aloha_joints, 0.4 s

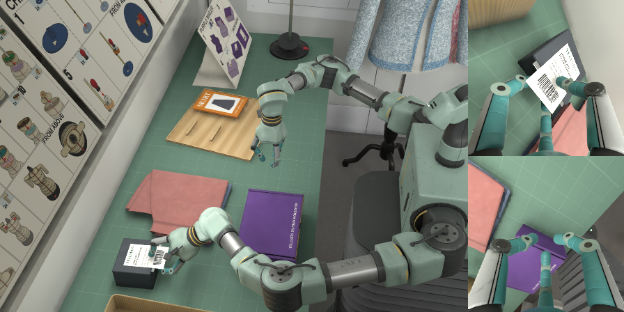R joints 94 40 -81 104 -128 125 21, 487 -196 169, 0 0 -100, -100 -1 0, 30, tips 0 -23 147, 20 12 146, -20 11 147. L joints 84 26 -95 77 -155 69 51, 746 170 74, 71 5 -71, 71 5 71, 38, tips 0 27 146, 23 -14 147, -23 -13 146. Torso joints 255. Base. Camera 336 1038 1286, 16 -73 -67, -98 -19 -2
[1.464, 0.460, -1.666, 1.336, -2.710, 1.207, 0.894, 0.27, 0.000, 0.027, 0.146, 0.023, -0.014, 0.147, -0.023, -0.013, 0.146, 1.640, 0.701, -1.417, 1.815, -2.233, 2.174, 0.360, 0.21, 0.000, -0.023, 0.147, 0.020, 0.012, 0.146, -0.020, 0.011, 0.147, 0.255, 0.000, 0.000, 0.000]

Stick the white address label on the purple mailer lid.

[1.475, 0.464, -1.666, 1.348, -2.705, 1.219, 0.890, 0.18, 0.000, 0.020, 0.146, 0.017, -0.009, 0.147, -0.018, -0.011, 0.146, 1.641, 0.701, -1.417, 1.815, -2.234, 2.175, 0.360, 0.21, 0.000, -0.023, 0.146, 0.020, 0.012, 0.146, -0.019, 0.012, 0.147, 0.255, 0.000, 0.000, 0.000]
